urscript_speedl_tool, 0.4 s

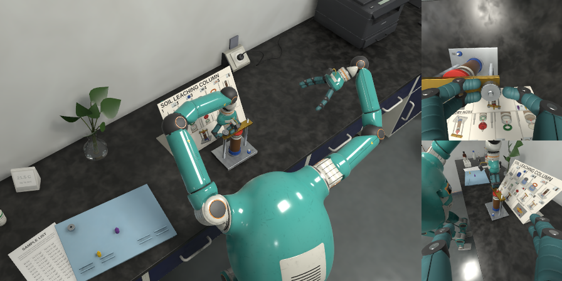R 459 1322 1393, -80 55 -25, -32 -4 95, 126, tips 0 -75 146, 12 74 147, -12 74 147. L 95 1464 1292, -1 100 1, -84 0 -54, 32, tips 0 25 129, 12 -24 130, -12 -23 131. Base. Camera 2467, 2 76 65, 100 -2 0

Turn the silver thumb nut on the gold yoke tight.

speedl(in_tool([0.000, 0.000, 0.000, 0.00, 0.00, 0.00]), a=5) # right
rq_move(0) # right
set_thumb([0.000, 0.000, 0.000]) # right
set_index([0.000, 0.000, 0.000]) # right
set_middle([0.000, 0.000, 0.000]) # right
speedl(in_tool([0.003, 0.000, 0.000, 0.00, 0.00, 0.06]), a=5) # left
rq_move(209) # left
set_thumb([0.000, -0.012, 0.002]) # left
set_index([0.000, 0.011, 0.000]) # left
set_middle([0.000, 0.013, 0.000]) # left
set_base([0.000, 0.000, 0.000])
